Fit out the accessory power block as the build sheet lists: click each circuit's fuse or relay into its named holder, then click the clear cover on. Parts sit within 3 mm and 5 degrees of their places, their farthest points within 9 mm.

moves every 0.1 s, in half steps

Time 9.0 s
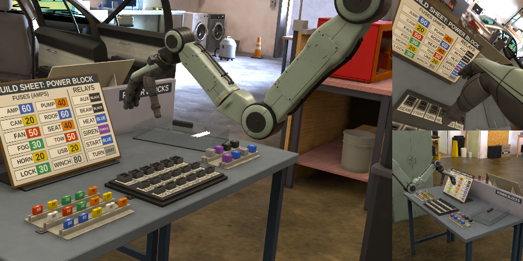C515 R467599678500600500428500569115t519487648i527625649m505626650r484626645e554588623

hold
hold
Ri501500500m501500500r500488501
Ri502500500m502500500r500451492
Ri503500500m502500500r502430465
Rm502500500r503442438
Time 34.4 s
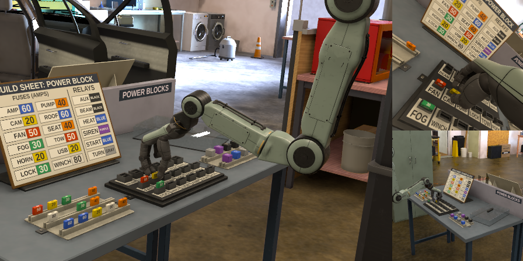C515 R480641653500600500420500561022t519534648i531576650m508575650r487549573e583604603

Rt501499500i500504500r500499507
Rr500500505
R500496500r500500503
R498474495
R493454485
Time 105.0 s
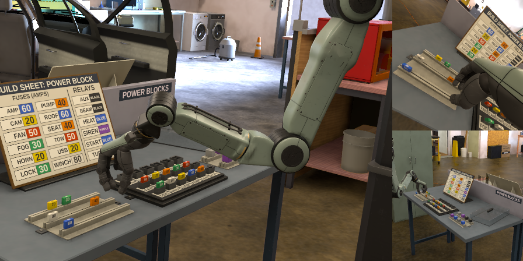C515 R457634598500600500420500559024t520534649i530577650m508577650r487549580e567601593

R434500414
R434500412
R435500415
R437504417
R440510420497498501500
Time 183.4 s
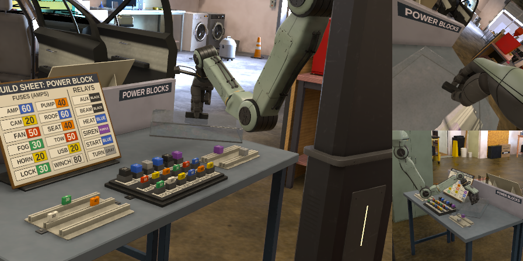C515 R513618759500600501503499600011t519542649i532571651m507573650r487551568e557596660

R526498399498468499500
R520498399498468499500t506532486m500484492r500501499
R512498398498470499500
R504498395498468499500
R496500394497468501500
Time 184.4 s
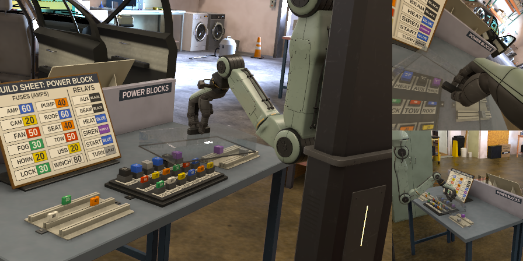C515 R513618705501600501448500586011t519542649i532571651m509573650r487552567e580605622

R451498407497470501500
R445498412497470501500
R440498414499472502500t506532486i495481492
R437500415499472502500
R443512428497476501500
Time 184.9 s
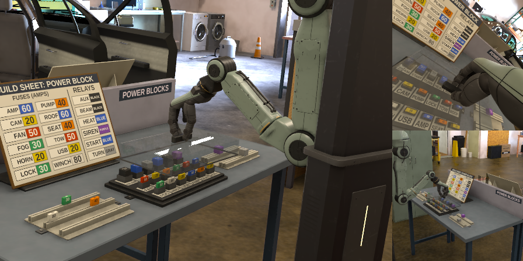C515 R499618680500600501427499568011t519542648i531571651m509572650r487552567e585605620

R455530443497482501500
R472538466497488501500
R488536487
R498522499
R500508500
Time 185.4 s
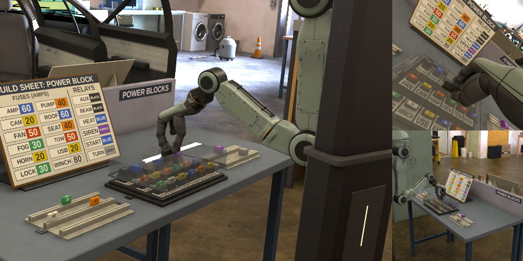C515 R491627669500600500419500559011t520542648i531571651m509572650r487552567e588604619

hold
hold
R499500502502502501500
R501504503
R502508501501502503500
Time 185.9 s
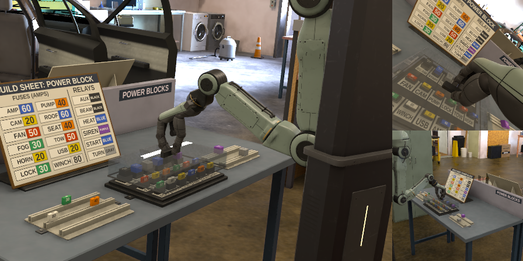C515 R491628670500600501420500560011t520542648i531571651m509572650r487552567e589604619

R500510500501504503500
R501510498501504503500
R500506500
R502502501
hold
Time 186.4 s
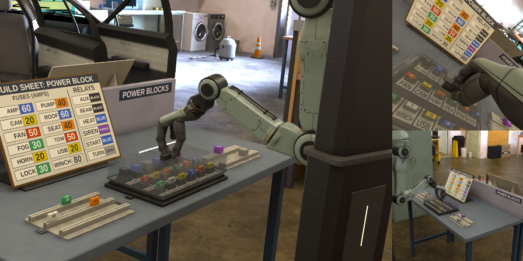C515 R491631670498600501421498561011t520542648i531571651m509572649r487552567e591604618

hold
hold
R501500498
R499502497
R501506498
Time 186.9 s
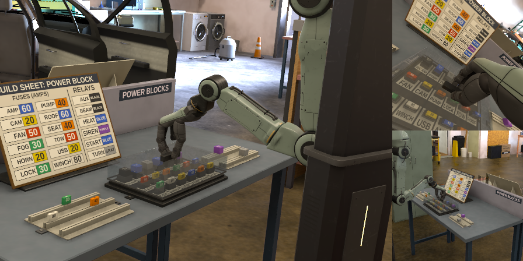C515 R491631670498600501421498561011t520542648i531571651m509572649r487552567e591604617

R501508498
R500510500
R500510500
R500522500
R500534500
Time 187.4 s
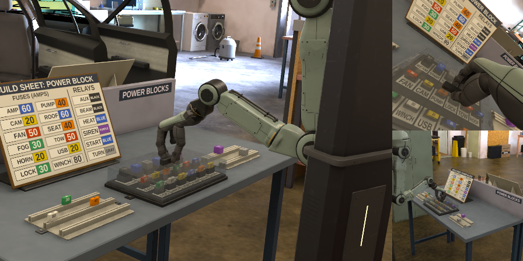C515 R491635670498600502421497561011t519541648i531570650m509571649r487552567e592604617

R501538498t507533486i497482493m498486493
R501540498t504533486m498487494
R501516498
R501492498
R500488500
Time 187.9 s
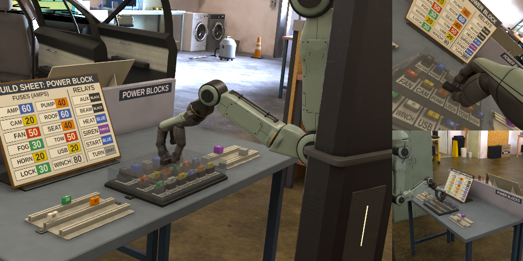C515 R491635670498600501421497562011t519541648i531571650m508572649r487552567e592604617

hold
hold
hold
R501492498t503525491i497486495m499489495
Rt501509498i499495499m500496499
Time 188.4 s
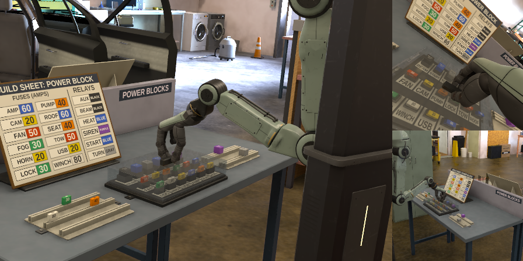C515 R491634670498600501421498561011t519541648i531571650m508572649r487552567e592604617

Rt500499500i500501500m500501500
hold
Rt500500499i500500499m500500499
Rt500500499i500500499m500500499
Rt500498500i500502500m500502500
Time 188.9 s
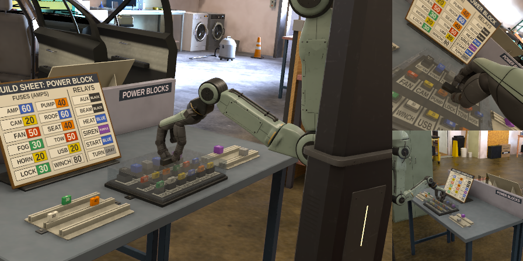C515 R491633669498600501421497561016t519539648i531573650m508574650r487552567e592604617

Rt501493500i500508500m500507500r500499504
Rt501491500i499510499m500510500r500497507
Rt501491500i500509499m500510500r500497509
Ri500505500m500505500r500498508
Rm500501500
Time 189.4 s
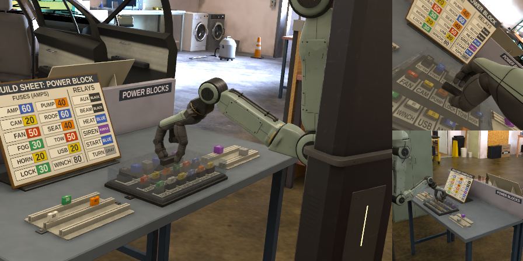C515 R491633669498600501421498561038t520529648i531584650m508586650r487548576e592604617

R500498500r500500503
R500480500
R499460502
R491446507
R482440515499498497500
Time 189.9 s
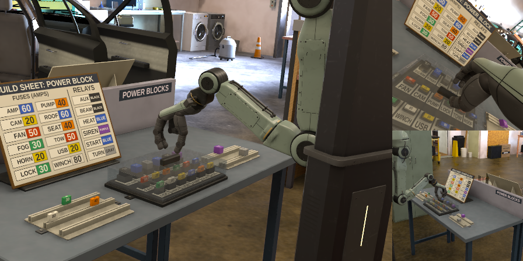C515 R490624670498600501421498561039t520528648i531585650m508585650r487548579e589604619

R476454519497496497500
R477476517497496497500
R486490510
hold
hold
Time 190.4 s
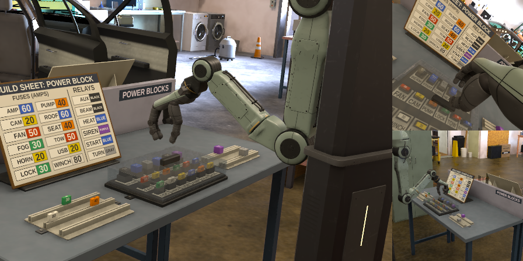C515 R486619673500600500420500559039t520528648i531585650m508585650r487548579e579605624

hold
hold
hold
hold
hold
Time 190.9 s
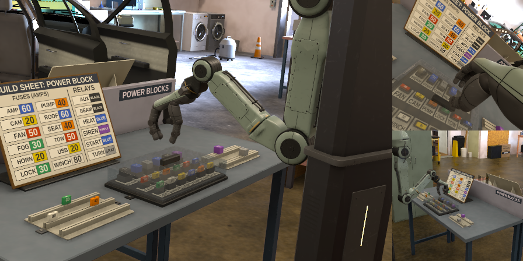C515 R486619673500600500420500559039t520528648i531585650m508585650r487548579e579605624

hold
hold
hold
hold
hold
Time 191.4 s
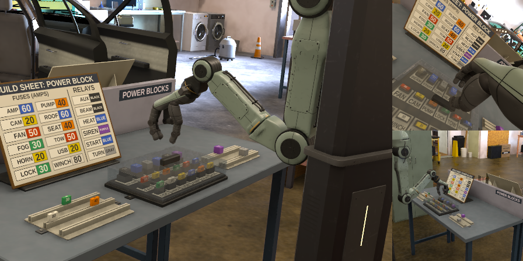C515 R486619673500600500420500560039t520528648i531585650m508585650r487548579e579605624

hold
hold
hold
hold
hold
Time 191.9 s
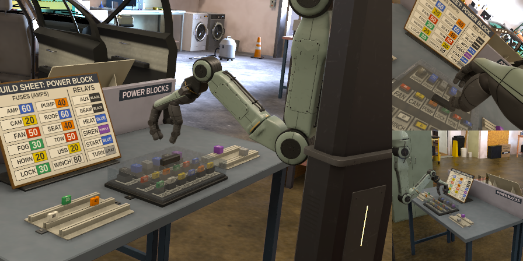C515 R486619673500600500420500560039t520528648i531585650m508585650r487548579e579605624

done
